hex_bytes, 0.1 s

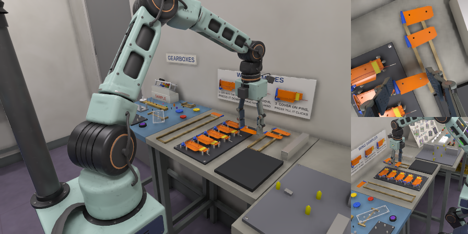R 260 372 767, 6 100 5, 55 0 -83, 72. Base. Camera 423, -3 38 92, 100 7 0

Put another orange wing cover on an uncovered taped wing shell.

74E70B7EB8018027F47F2800800800
